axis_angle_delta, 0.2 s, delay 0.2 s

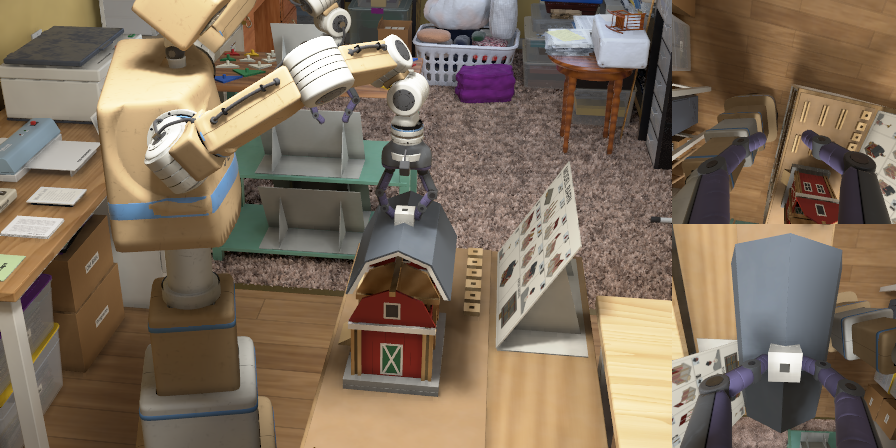R 433 -208 367, 0 0 -100, -96 26 0, 29, tips 0 -22 146, 0 23 146. L 354 325 359, 0 0 -100, 100 -1 0, 40, tips 0 28 146, 0 -28 146. Base. Camera 136 -1796 1181, 9 88 -46, 99 -11 -1

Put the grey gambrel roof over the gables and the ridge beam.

right position: -0.2 4.8 -1.2; rotation: 0.96 -0.22 0.18 0.3; gripper: 1.4; thumb: 0.0 2.5 -1.0; index: 0.0 -3.4 -1.6
left position: -0.1 0.1 0.0; rotation: -1.00 -0.02 0.00 0.1; gripper: 4.0; thumb: 0.0 0.1 0.0; index: 0.0 0.0 0.0
